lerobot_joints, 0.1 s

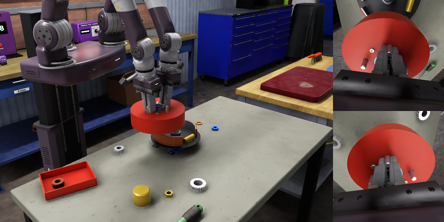R joints -8 15 44 99 21 20 -81, 396 -115 226, 3 13 -99, -94 34 2, 11. L joints -29 32 34 80 12 35 -92, 424 -40 228, -5 -11 -99, 94 -35 -1, 11. Torso joints 913. Base. Camera 869 -1058 668, -36 84 -40, 92 39 -1
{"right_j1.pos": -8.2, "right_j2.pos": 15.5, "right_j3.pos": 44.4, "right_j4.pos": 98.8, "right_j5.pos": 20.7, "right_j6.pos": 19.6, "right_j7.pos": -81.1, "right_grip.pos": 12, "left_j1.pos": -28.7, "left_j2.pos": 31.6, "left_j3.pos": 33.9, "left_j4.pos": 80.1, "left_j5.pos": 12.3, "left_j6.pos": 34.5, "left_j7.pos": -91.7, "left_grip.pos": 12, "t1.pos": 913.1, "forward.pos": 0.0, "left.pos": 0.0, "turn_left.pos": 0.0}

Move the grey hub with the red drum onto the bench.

{"right_j1.pos": -2.1, "right_j2.pos": 14.2, "right_j3.pos": 48.2, "right_j4.pos": 97.4, "right_j5.pos": 25.6, "right_j6.pos": 19.0, "right_j7.pos": -91.9, "right_grip.pos": 0, "left_j1.pos": -33.7, "left_j2.pos": 35.1, "left_j3.pos": 32.8, "left_j4.pos": 76.6, "left_j5.pos": 14.5, "left_j6.pos": 34.0, "left_j7.pos": -88.6, "left_grip.pos": 0, "t1.pos": 914.2, "forward.pos": 0.1, "left.pos": 0.1, "turn_left.pos": 0.0}
